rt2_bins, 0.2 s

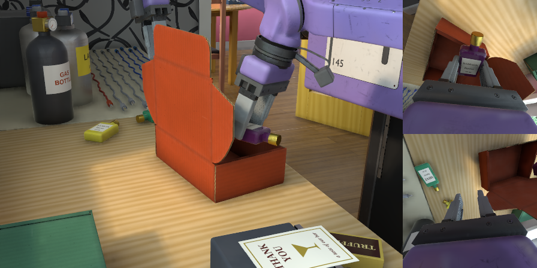R 472 -271 926, 0 31 -95, 0 95 31, 36. L 473 65 853, 22 -21 -95, 91 39 13, 48. Base. Camera 910 651 1119, -48 -80 -36, -86 51 0

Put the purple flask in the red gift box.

0 128 128 128 128 128 128 157 131 91 128 131 127 101 130 128 128 128
